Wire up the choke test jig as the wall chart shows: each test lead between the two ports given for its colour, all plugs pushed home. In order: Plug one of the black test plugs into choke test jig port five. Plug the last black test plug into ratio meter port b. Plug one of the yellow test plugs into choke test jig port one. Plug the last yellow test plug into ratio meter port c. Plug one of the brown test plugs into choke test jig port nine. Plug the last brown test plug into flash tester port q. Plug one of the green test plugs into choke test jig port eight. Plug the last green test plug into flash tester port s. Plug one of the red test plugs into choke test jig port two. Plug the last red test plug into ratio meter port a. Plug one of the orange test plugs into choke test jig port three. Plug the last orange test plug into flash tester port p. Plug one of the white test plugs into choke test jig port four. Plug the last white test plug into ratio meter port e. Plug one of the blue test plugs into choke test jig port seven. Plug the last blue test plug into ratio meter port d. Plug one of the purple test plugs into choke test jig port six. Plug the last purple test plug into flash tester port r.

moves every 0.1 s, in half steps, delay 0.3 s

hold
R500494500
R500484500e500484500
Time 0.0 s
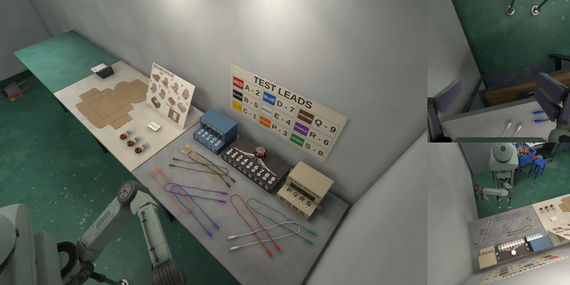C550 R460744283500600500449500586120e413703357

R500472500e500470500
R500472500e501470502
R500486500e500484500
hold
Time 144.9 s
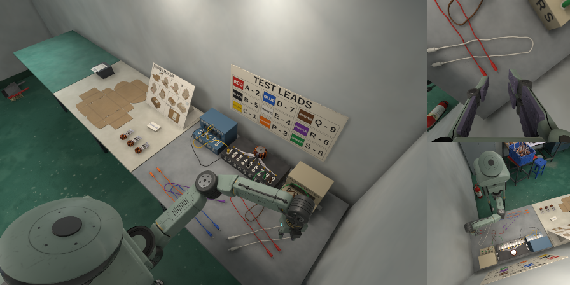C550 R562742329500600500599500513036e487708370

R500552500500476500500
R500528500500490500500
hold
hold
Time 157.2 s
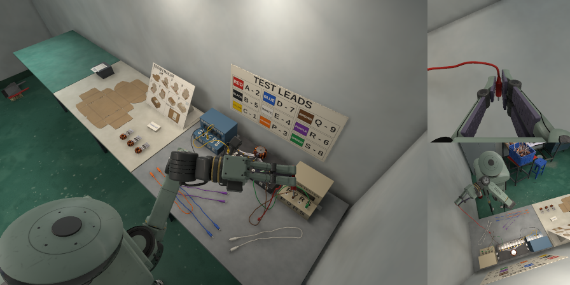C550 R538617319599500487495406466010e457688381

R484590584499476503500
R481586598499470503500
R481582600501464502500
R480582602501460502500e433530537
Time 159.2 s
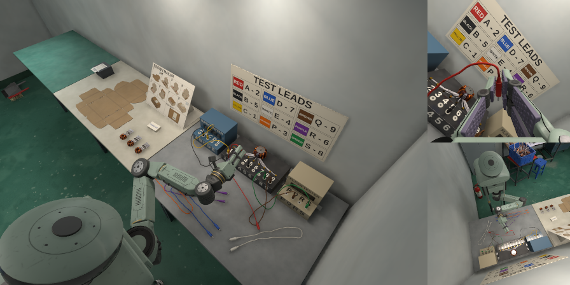C550 R519702407559500581554426460011e408727402

R487586593531492552500
R488598580527494547500
R492606561522496539500
R496610538515498526500e504522505
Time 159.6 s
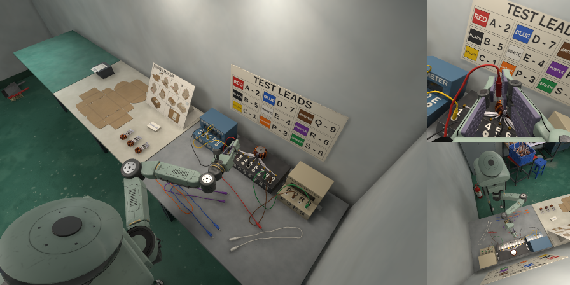C550 R516720432551500586582470451011e397724399

R497606519506498515500
R498580505502498506500
R500554500501500502500
R502528499
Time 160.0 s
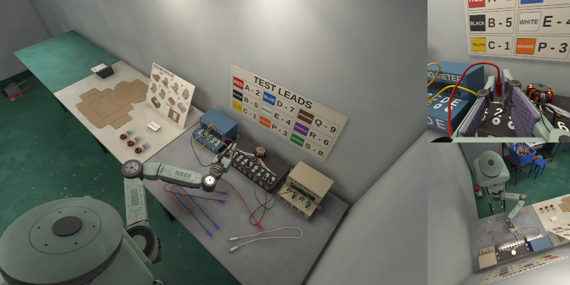C550 R514743443549500587587498451011e395726398

R502510499498500501500
hold
hold
hold
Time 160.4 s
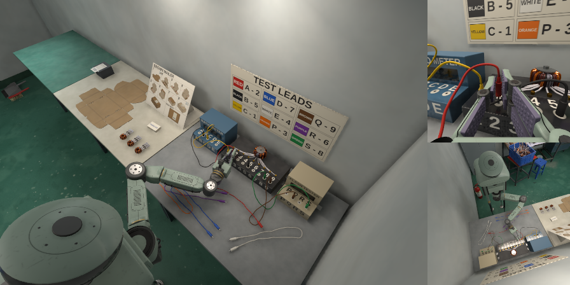C550 R514753444548500588588500452011e396733399

hold
hold
hold
R503500507
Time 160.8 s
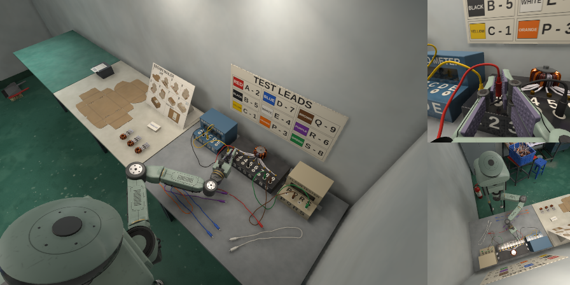C550 R514753444548501588588500452011e397733399

R506502515
R504506511
R501508502
R497506493
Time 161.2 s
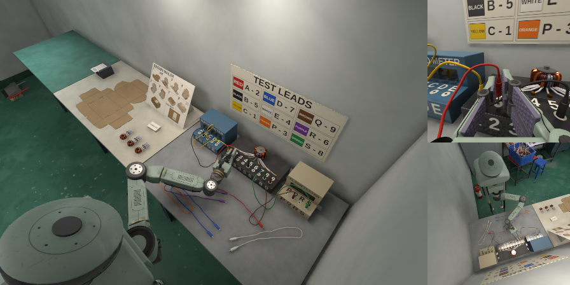C550 R514753445548501588588500452011e397733399

R492502484
R488500475
R488500475
R497500493
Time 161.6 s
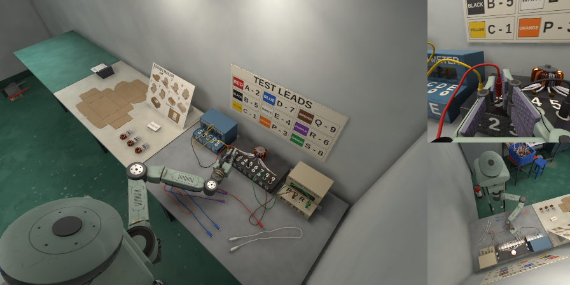C550 R514754444548501588588500452011e397734400

R505500513
R509500518
R507500512
hold
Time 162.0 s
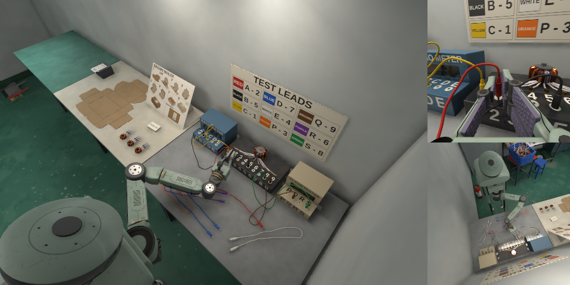C550 R513754441548501588588500452011e396734399

hold
hold
R498502501
R498504501
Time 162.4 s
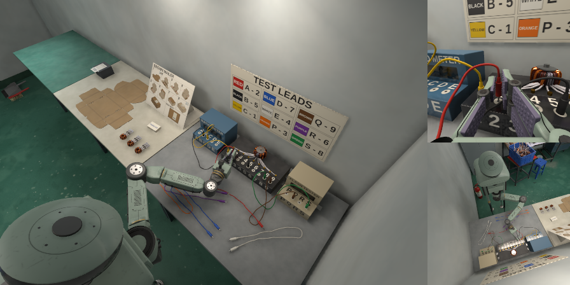C550 R514754444548501588588500452011e397734399

R500506500
R501510502
R500512500
R500516500
R500518500
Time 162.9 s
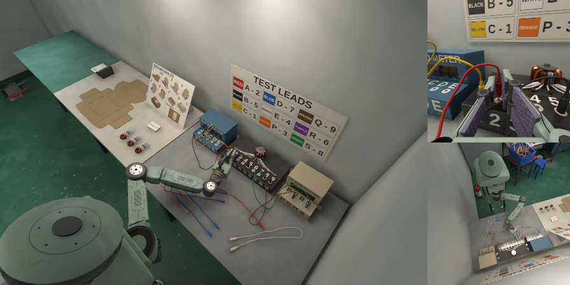C550 R514755444548501588588500452011e396734399

R500518500
R501520502
R501522502
R501524502
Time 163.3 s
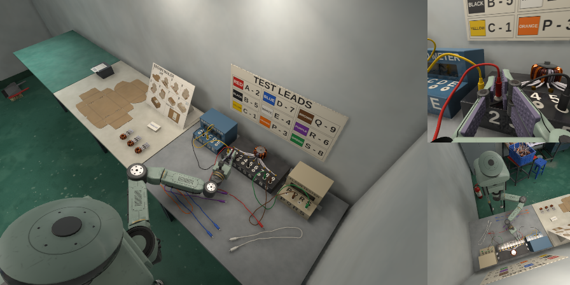C550 R514757444548500588588500452011e397736400

R501524502
R501518502
hold
hold
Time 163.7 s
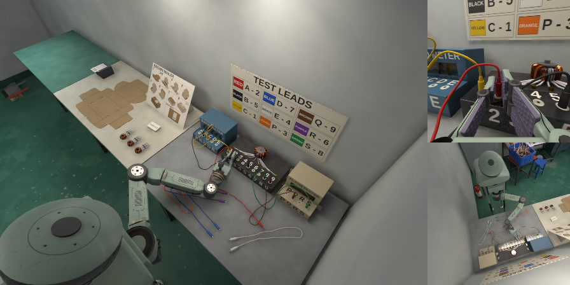C550 R514758444548499588588500452011e397737400

R501508502497500503510
R501500502497500503511
R500492500
hold
hold
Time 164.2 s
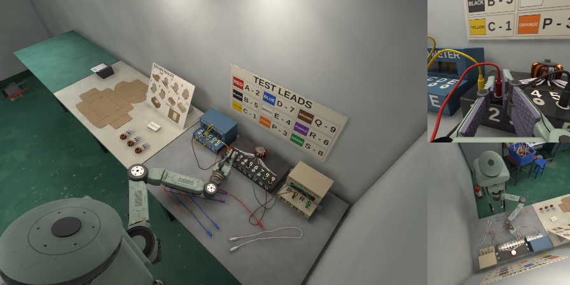C550 R514758444548499588588500452011e397737400

R497500499
R487494477
R472488451498500501500
R458476422493500503500e463466489
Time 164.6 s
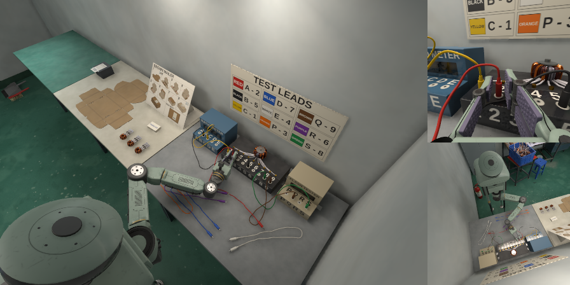C550 R514758444548501588588500452022e397736400

R447460405484500508514e458456482
R449446408472500515500e457452478
R455438423461498522500
R470432441456498524500
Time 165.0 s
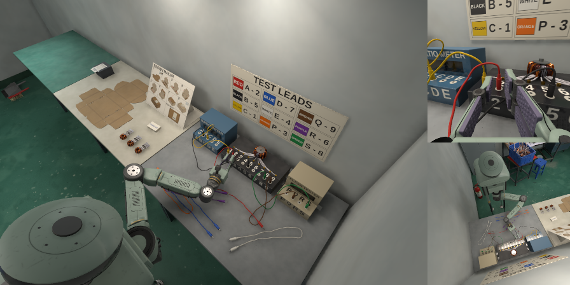C550 R508755434548503587587500452022e392733398

R489428455454498525500
R501422465452496525500
R525438449446488528500
R553462421436478529500
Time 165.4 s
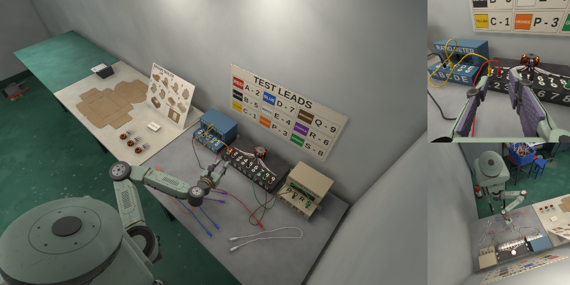C550 R499743417545532583588500452036e385720393

R573482400429470528500e672430510
R576494397428464524500e667454499
R575498395430460519500e656476492
R579500394432456514500e641496487
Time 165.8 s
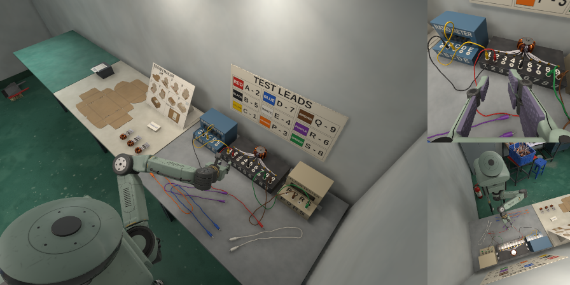C550 R504730406529570565592499460036e402702394

R582500392439452505500e623506484
R583502394451450500500e600512482
R583508394466450496500e594514478
R581518399486452497500
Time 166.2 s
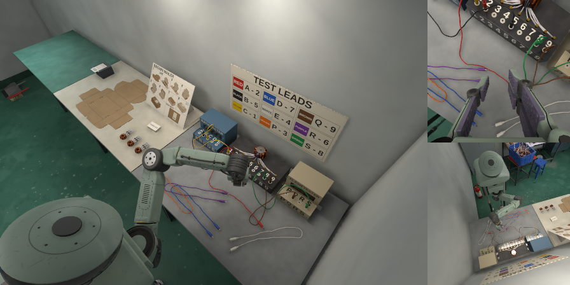C550 R520729383503597525599500489036e435696392

R568550415497454497500
R547588445501460497500
R524612473499470498500e517538510
R510616492499478498500e501542519
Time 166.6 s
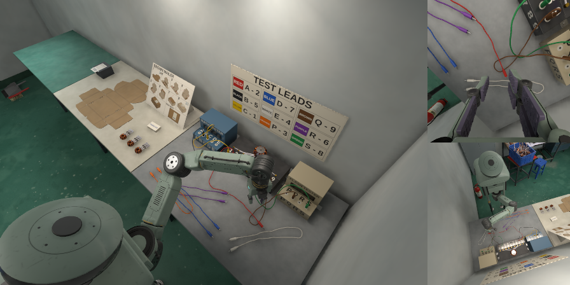C550 R538731361499600500597501526036e457698387

R500596500499488498500e493538520
R498566501499496498500
R499534503
R499514503
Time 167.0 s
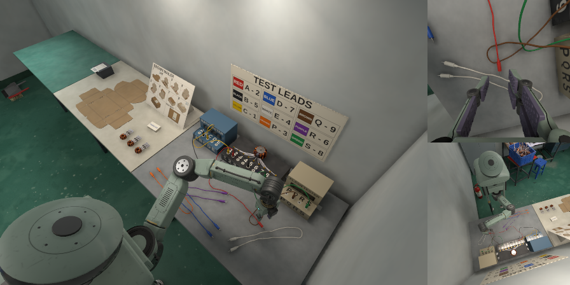C550 R544752353499600500588501548036e463705387

hold
hold
R491524510502490499481
R486548518502480499500
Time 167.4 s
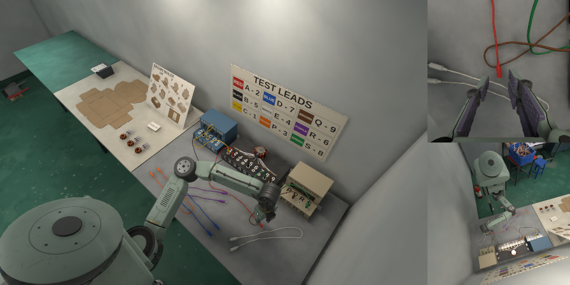C550 R544761353500600500587500550036e462710389

R488550518500484500500e484516513
R493536509500492500500
R499526503
R500524500
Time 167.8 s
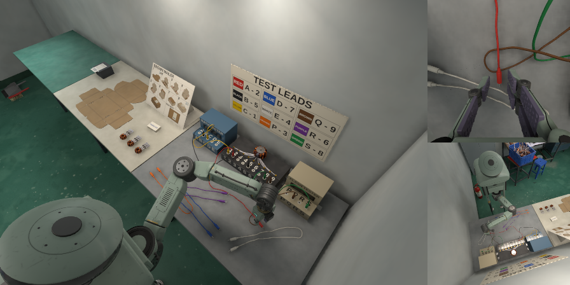C550 R543767355500600500583499556029e460712391

R500518500
R500512500
hold
hold
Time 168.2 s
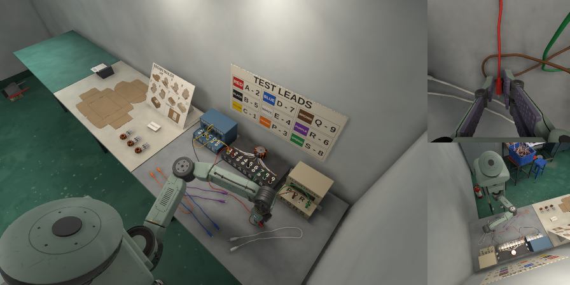C550 R542773356500600500581500559017e459714392

R500506500500500500483
hold
hold
hold
hold
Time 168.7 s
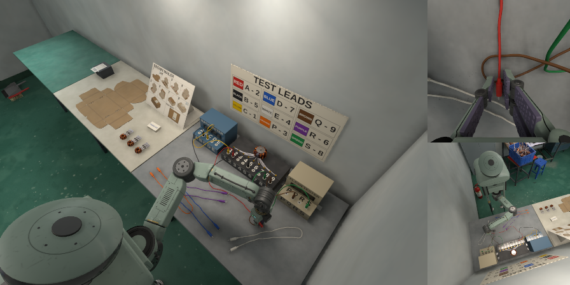C550 R542774356500600500581500559016e459715393

hold
hold
hold
hold
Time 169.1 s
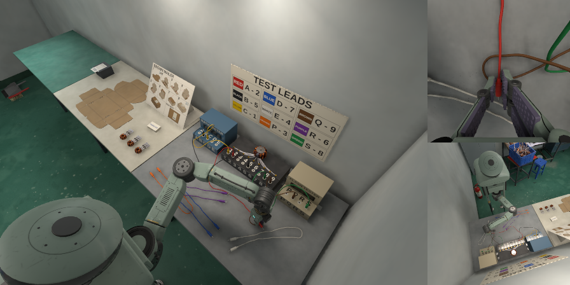C550 R542774356500600500581500559010e459715393

hold
R501484502507506495500
R503458503519514488500e492458490
R503432503538528476500e481444490
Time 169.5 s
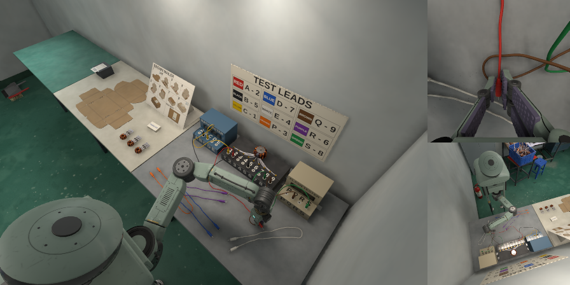C550 R542774356500600500581500559010e459715393

R503414503557540465500e474456495
R504402505565546457500e467476504
R504392505568548454500e462486508
R502384510565542453500e448490516
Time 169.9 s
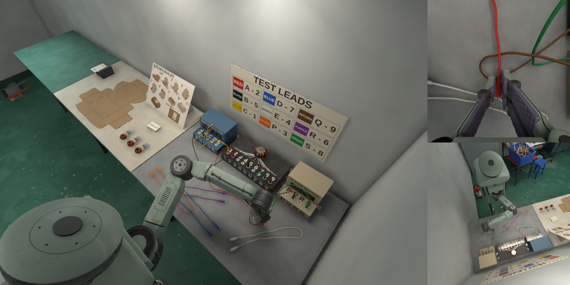C550 R542769356507599510585489552010e457708391

R495380519560538451500e436510523
R474398553555528455500e401524533
R453430587546516463500e366528531
R439460608538508472500
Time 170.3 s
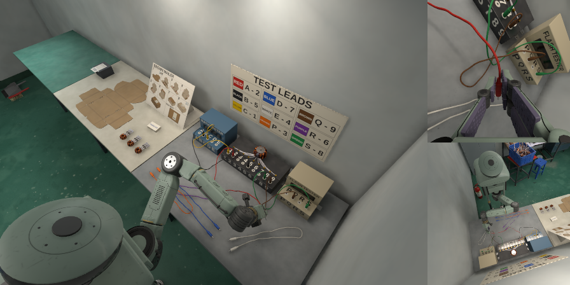C550 R543747357545578544584447507010e448704393

R432482617532500479500
R431496620526496485500
R434498616523492489500e366550488
R431498620524490490500e376542474
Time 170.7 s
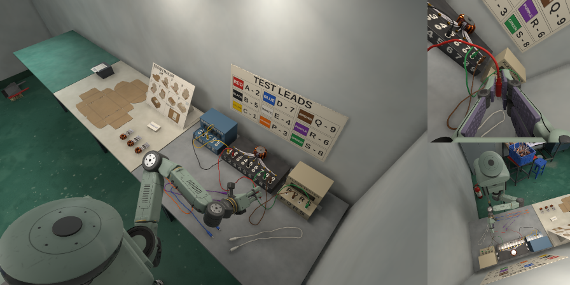C550 R534727373574537557562429467010e422710399

R430498618525488492500
R431500615525488497500
R431500615523486499500
R431498613524486501500
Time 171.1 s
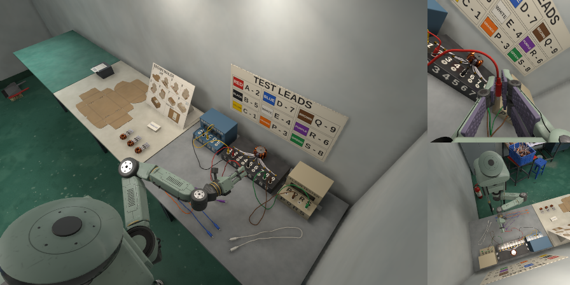C550 R519726399573518566557430456010e393721397

R431498613526486505500
R430498616525486509500e447512465
R430498618524486512500e460510470
R433498613525486514500e472506477
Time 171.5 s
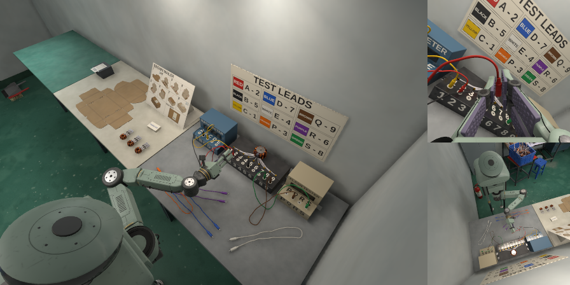C550 R507726420568506573560437450010e374729389

R431500615524484516500e478504483
R431500613523484519500e484498487
R431498613522484524500e493488492
R430502616521484526500e499488498
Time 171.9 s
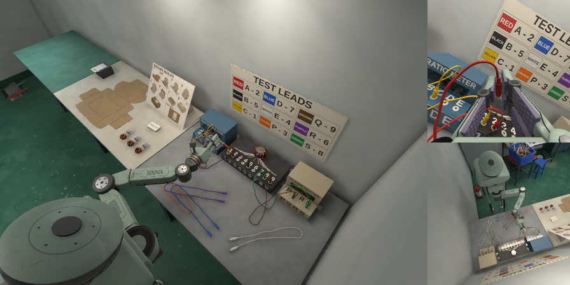C550 R490725449559495581570454446010e365731382

R434510610517486528500e503486501
R440540599510490531500e506492504
R452572579504494531500e509498507
R471594546499498526500
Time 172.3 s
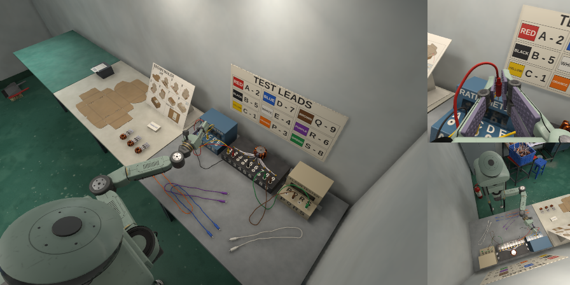C550 R477725470552491585581473448010e363730381

R487602516497500519500
R496586501495502510500
R499560498
R502530499
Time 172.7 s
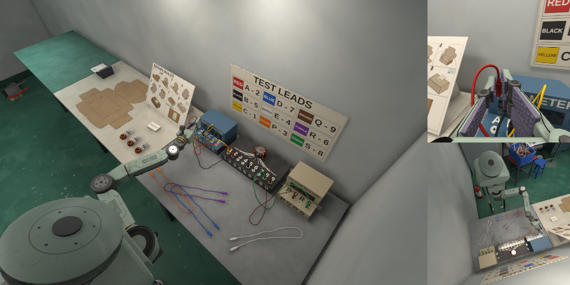C550 R465736490548495588588496452010e364731381

hold
hold
hold
R500500496
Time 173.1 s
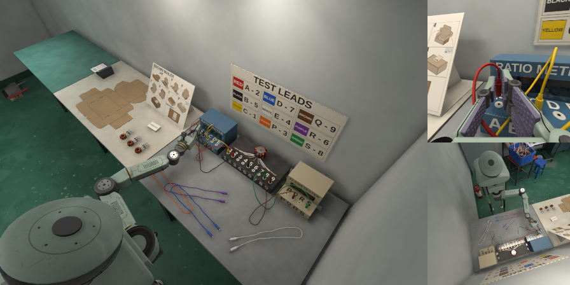C550 R464753491549501587587500451010e364738382

R497502493
R497504493
R499506498
R500506500
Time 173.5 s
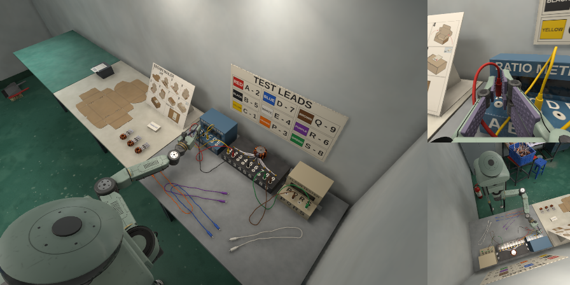C550 R464753490549501587587500451010e364738382

R500508500
R500508500
R501506504
R502504506
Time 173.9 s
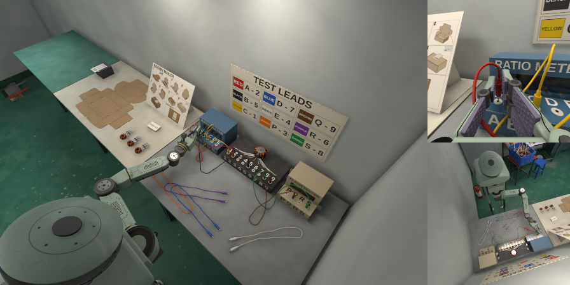C550 R464753489549501587587500451010e363739381

R502506506
R501508504
R503512501
R501516504
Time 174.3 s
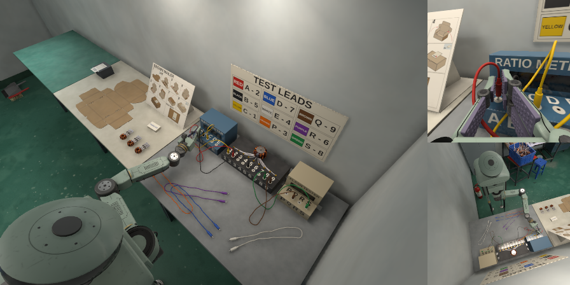C550 R464755490549501587587500451010e363740381

R501516504
R501520502
R501520502
R500522500
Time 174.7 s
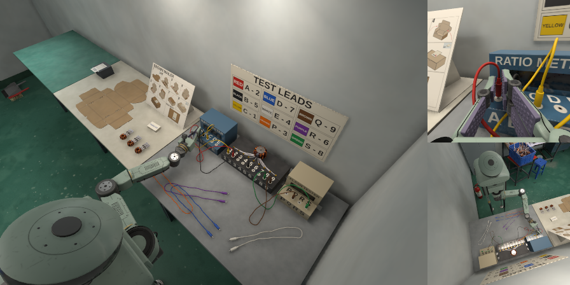C550 R464756490549500587587500451010e364742382

R500524500
hold
R501526502
hold
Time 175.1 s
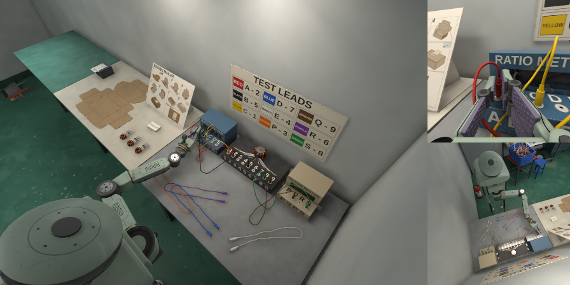C550 R464757490549499587587500451010e364745382

R501504502500500500500
R501504502496500501500
hold
hold
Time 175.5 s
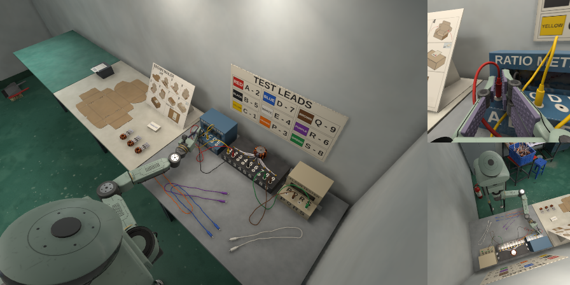C550 R464757490549498587587500451010e364745381

hold
hold
R502508499498500501500
R503512501
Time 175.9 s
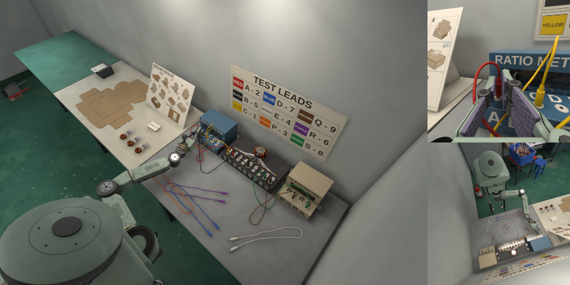C550 R464757491549499587587500451010e364744382

R503514503
R505518502
R506520504496500501500
R506522504
R503522503
R503522501
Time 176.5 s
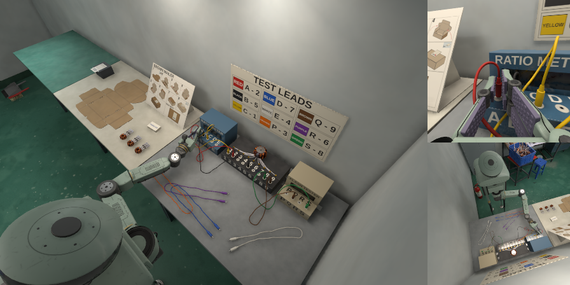C550 R464757491549499587587500451010e364744382

R503524501
hold
hold
hold
